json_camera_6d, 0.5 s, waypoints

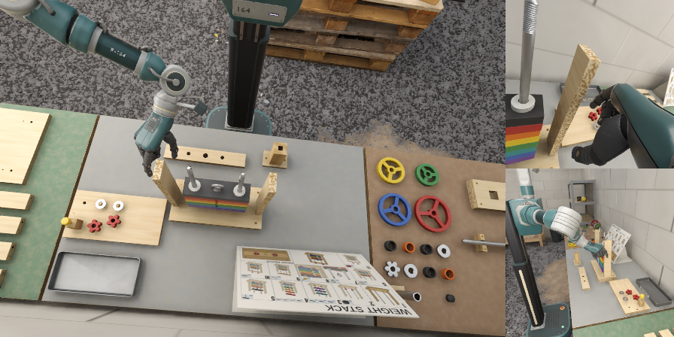R -245 -15 744, -3 67 74, -59 58 -56, 47, tips 15 5 124, 15 90 125, 6 43 74, -10 40 66, -21 39 60. Base. Camera 933, 10 -34 -93
{"arm": {"position": [-0.245, -0.015, 0.744], "rotation": [0.807, 0.455, -0.377, -0.589, 0.584, -0.558], "gripper": 0.047, "thumb": [0.015, 0.005, 0.124], "index": [0.015, 0.090, 0.125], "middle": [0.006, 0.043, 0.074], "ring": [-0.010, 0.040, 0.066], "little": [-0.021, 0.039, 0.060]}, "base": [0.000, 0.000, 0.000]}

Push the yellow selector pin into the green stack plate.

{"arm": {"position": [-0.283, 0.002, 0.739], "rotation": [0.842, 0.151, -0.519, -0.430, 0.769, -0.474], "gripper": 0.026, "thumb": [0.015, 0.016, 0.124], "index": [0.015, 0.078, 0.125], "middle": [0.006, 0.043, 0.074], "ring": [-0.010, 0.040, 0.067], "little": [-0.021, 0.039, 0.060]}, "base": [0.000, 0.000, 0.000]}
